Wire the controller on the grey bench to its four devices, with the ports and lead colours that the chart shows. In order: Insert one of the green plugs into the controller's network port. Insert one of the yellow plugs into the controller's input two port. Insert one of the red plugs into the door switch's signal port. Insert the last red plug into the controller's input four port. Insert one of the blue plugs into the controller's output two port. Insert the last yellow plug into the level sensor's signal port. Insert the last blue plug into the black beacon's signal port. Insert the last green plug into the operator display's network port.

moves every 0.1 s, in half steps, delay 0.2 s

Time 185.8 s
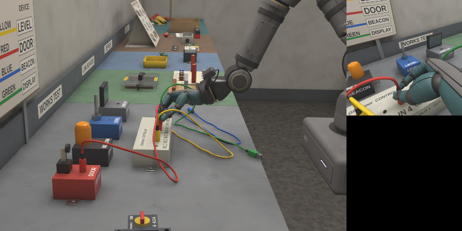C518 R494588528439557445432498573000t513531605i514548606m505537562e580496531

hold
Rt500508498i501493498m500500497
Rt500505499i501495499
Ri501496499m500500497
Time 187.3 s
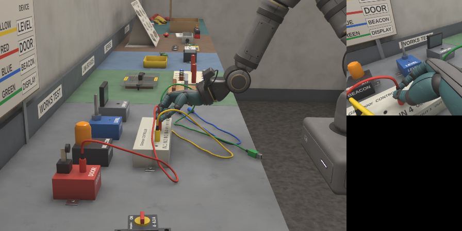C518 R493588528439557445432498573000t514531605i513547605m506537556e580497531

Rt499512496i502489496m500500498
Rt498513495i501488495m500501498
R500506500
hold
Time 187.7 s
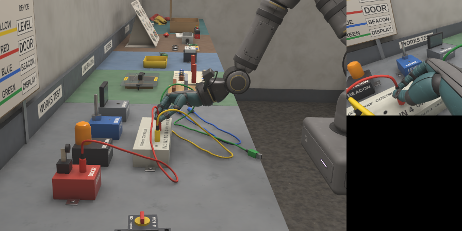C518 R493588528439557445432497573000t515532605i514547605m506537554e579497531

Ri502488496
R500508500
R500510500
R500512498
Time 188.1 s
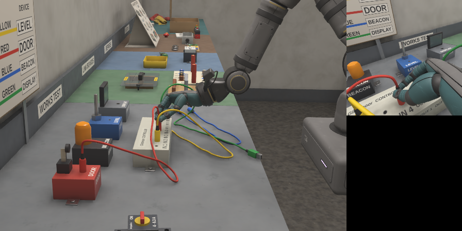C518 R493588528439557445432497573000t514532604i513547605m506538553e579497531

R499514498
R499514498
R498514500
R499514498
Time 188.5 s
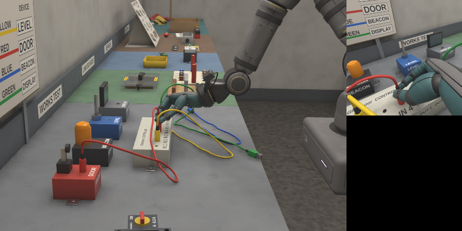C518 R493589528438556445432497573000t514532604i514547605m506538553e579498532

R499514498
R499514498
hold
Rt497513495
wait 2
R499508498
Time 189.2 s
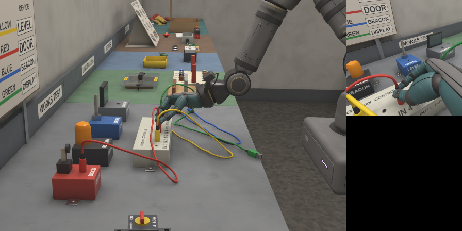C518 R493589528438556445432497573000t515532604i514547605m506538553e578498532

R499502498
R499498498
R499494498
hold
Rt498512496i502487495
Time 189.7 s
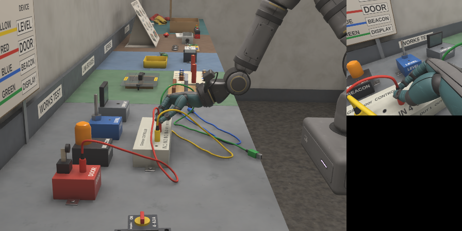C518 R493589528439557445432498573000t513532604i513547606m506538553e579497531

Rt499510497i502488496
Rt499506498i502492497
Rt499505498i501493497m500499501
Rm500499502
Rt500503499i501496499m500500501
Rt500501500i500500501m500501499
Rt500499500i500501500
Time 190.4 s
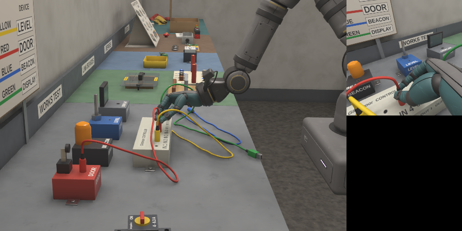C518 R493588528439557445432498573000t512531605i513549606m506538553e579497531

Rt500499500i500501500
Rt500498500i500502499
Rt500497500i499503500
Rt500492500i499507500m500498503
Rt501493500m500500504
Rm500500504
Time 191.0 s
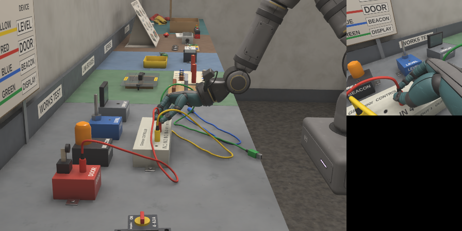C518 R493589527439557445432498573005t511527605i513553606m506538553e579497531

Rt501498500m500500502
Rm500498504
hold
Ri500499499m500499503
hold
Rm500500502
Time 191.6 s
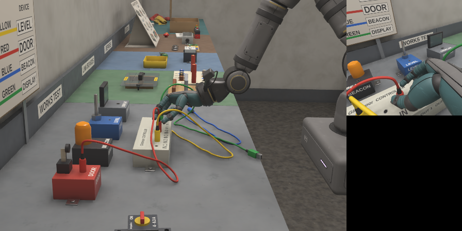C518 R493589528439557445432498573011t513522605i513556605m506536560e579497531

hold
R505492505m499501501
R513482514
R523462522
R530442528m500500501
R527434525
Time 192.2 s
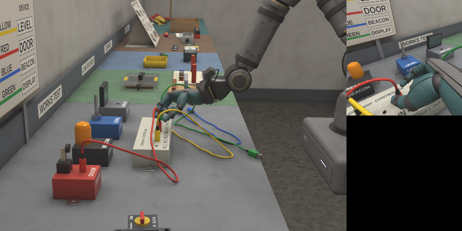C518 R495586529439557445432498573011t513522605i513556605m505536562e582495531

R517438516
R508456508
R501476502
hold
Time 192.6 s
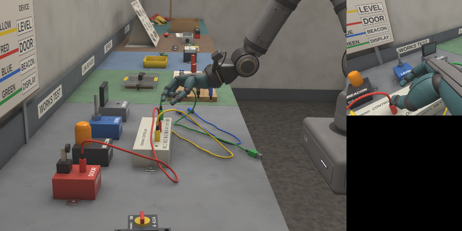C518 R499576532439557445432498573011t513522605i513556605m505536562e590489526

hold
hold
R502476509500498500500t500502500
R503454519503496497500t501506499i501496499m500500499
R508440543513484489500t500501500i501500500m500501500
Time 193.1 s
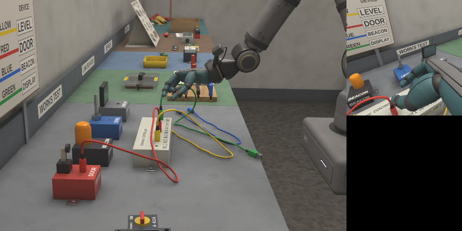C518 R499575533439557445432498573011t513522605i513556605m505536562e591488525

R510444566524470479500t500505499i500496500m500500499
R514458586536460470500t499499500i499502501m500500501
R517472597543456467500t500503499i500498499m500500499
R519484597547454466500t500497500i500501500m500500501
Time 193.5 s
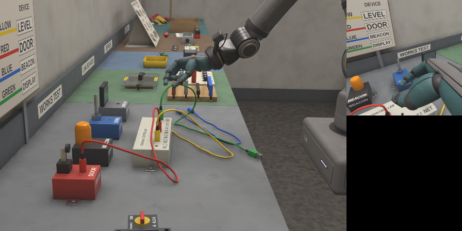C518 R500566539449565444424497565006t513526604i513554605m505536562e596486523

R520490596551452469500
R519496591552450472500t500497501
R520498587555450477500
R518498585556452481500
